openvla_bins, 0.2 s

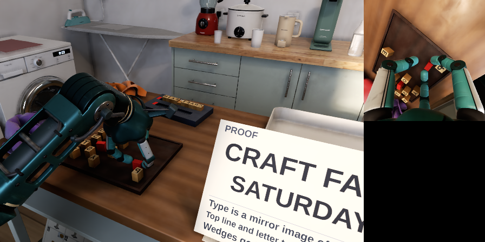R -100 81 607, 9 70 70, -33 69 -65, 32, tips 0 -24 152, 21 12 152, -21 12 152. Base. Camera 406, 2 -88 -47

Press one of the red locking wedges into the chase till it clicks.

128 130 129 128 128 128 56 128 128 128 128 128 128 128 128 128 128 128 128
